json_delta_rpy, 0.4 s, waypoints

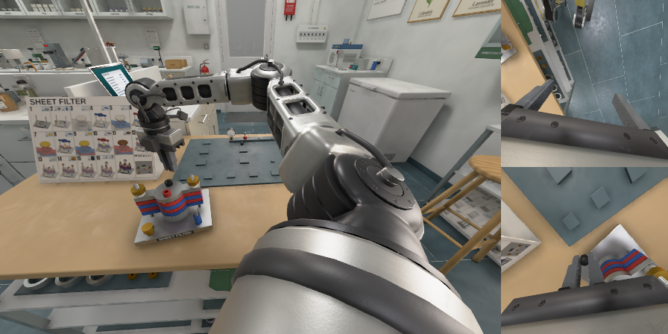R 491 -329 911, 0 -1 -100, -99 -17 0, 15. L 407 224 1171, 0 0 -100, 0 100 0, 110. Base. Head -62 36. Camera 81 -77 1210, 38 -71 -59, -88 -47 0

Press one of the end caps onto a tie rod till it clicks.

{"right": {"position": {"x": -11.5, "y": 54.9, "z": 34.0}, "rotation": {"roll": 0.2, "pitch": 0.1, "yaw": 16.0}, "grip": 0.00}, "left": {"position": {"x": -0.1, "y": -0.1, "z": 0.1}}}
